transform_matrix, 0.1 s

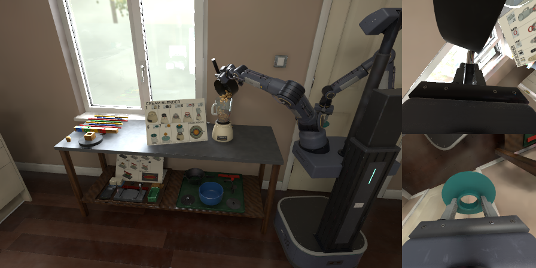R 342 -34 149, 23 -12 -97, 46 89 0, 55. L 364 681 469, 88 42 -23, -47 65 -60, 19. Base. Camera -1026 864 811, 88 -5 -48, -6 -100 0
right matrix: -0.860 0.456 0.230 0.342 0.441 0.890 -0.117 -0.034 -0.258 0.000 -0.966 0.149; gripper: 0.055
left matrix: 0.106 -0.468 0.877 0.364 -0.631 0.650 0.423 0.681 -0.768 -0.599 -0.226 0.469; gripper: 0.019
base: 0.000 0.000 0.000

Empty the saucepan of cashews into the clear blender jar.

right matrix: -0.860 0.456 0.230 0.342 0.440 0.890 -0.118 -0.034 -0.259 0.000 -0.966 0.149; gripper: 0.045
left matrix: 0.141 -0.439 0.887 0.357 -0.673 0.615 0.411 0.689 -0.726 -0.655 -0.209 0.464; gripper: 0.000
